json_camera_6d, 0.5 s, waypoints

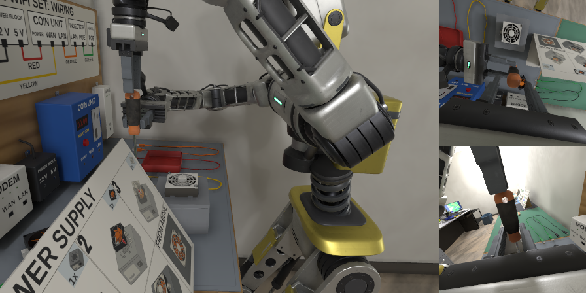R -198 -56 645, 1 40 -92, -100 -5 -3, 28. L -192 -135 609, -7 94 33, 2 34 -94, 50. Base. Camera 447, 6 -94 -34
{"right": {"position": [-0.198, -0.056, 0.645], "rotation": [0.062, -0.915, -0.399, -0.998, -0.053, -0.032], "gripper": 0.028}, "left": {"position": [-0.192, -0.135, 0.609], "rotation": [0.998, 0.059, 0.039, 0.017, 0.335, -0.942], "gripper": 0.050}, "base": [0.000, 0.000, 0.000]}

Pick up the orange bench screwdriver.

{"right": {"position": [-0.198, -0.056, 0.645], "rotation": [0.061, -0.915, -0.399, -0.998, -0.053, -0.032], "gripper": 0.000}, "left": {"position": [-0.196, -0.084, 0.626], "rotation": [0.997, 0.059, 0.039, 0.017, 0.336, -0.942], "gripper": 0.050}, "base": [0.000, 0.000, 0.000]}
